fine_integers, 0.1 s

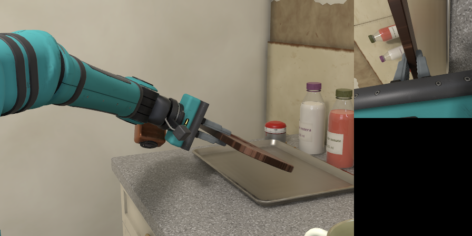R 551 409 108, 89 -1 -45, -45 0 -89, 15. Camera 124 -503 387, 32 92 -23, 94 -34 -2
55091,40886,10848,-15415,15465,-9588,1480

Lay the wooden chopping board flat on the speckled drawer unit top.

47873,39471,10299,-15038,15099,-9897,0
